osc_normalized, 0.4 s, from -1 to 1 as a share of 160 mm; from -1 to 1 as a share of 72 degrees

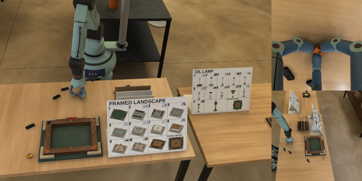R 335 -113 5, 0 0 -100, 92 -40 0, 15, tips 0 -15 133, 13 8 133, -14 8 133. Base. Camera 1634 -71 1221, -72 18 -67, 17 98 8

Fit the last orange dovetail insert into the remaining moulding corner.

[0.000, 0.000, 0.000, 0.000, 0.000, 0.000, 1.00, 0.000, 0.010, -0.011, -0.019, -0.012, -0.014, 0.019, -0.005, -0.014, 0.000, 0.000, 0.000]
